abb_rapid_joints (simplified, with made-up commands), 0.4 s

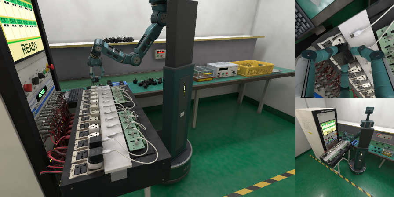R joints -76 33 90 -39 -101 -123, 264 463 216, 3 6 -100, -99 -10 -4, 35, tips 0 -26 152, 20 11 151, -24 14 152. Torso joints 721. Base. Camera -794 922 540, 68 -61 -41, -68 -74 -2
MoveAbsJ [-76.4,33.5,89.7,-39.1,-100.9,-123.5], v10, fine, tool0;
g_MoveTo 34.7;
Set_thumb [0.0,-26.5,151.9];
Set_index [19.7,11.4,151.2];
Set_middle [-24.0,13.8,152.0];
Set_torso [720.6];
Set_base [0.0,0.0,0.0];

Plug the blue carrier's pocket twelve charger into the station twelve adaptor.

MoveAbsJ [-75.2,33.2,86.5,-38.7,-97.1,-122.1], v60, fine, tool0;
g_MoveTo 19.7;
Set_thumb [-1.0,3.4,136.0];
Set_index [-9.3,-4.6,133.2];
Set_middle [11.0,-12.2,125.0];
Set_base [0.1,0.0,0.0];
